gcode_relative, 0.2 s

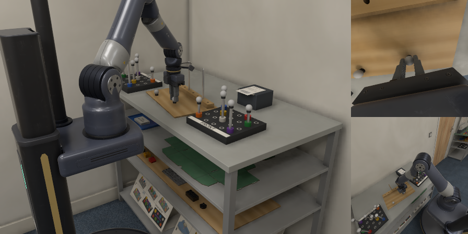R 472 207 40, 0 -1 -100, 0 -100 1, 23. Base. Camera -286 -1011 556, 49 78 -39, 84 -54 -2

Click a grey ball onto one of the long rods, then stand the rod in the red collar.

G91 G1 X9.5 Y-5.4 Z36.4 A0.0 B0.0 C0.0 S12.8
